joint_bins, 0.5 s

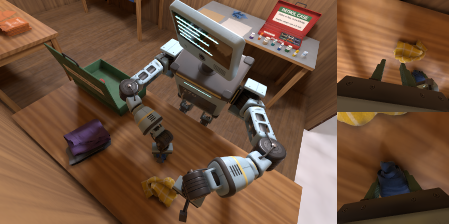R joints 113 10 -106 91 84 -74 45, 471 9 17, 3 0 -100, 61 -79 2, 58. L joints 131 29 -100 68 -77 93 38, 619 221 218, -1 1 -100, 0 -100 -1, 39. Torso joints 406. Base. Camera 785 160 941, -53 -26 -81, -57 81 11

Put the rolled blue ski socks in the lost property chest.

128 128 128 128 128 128 128 98 128 128 128 128 128 128 128 91 128 128 128 128
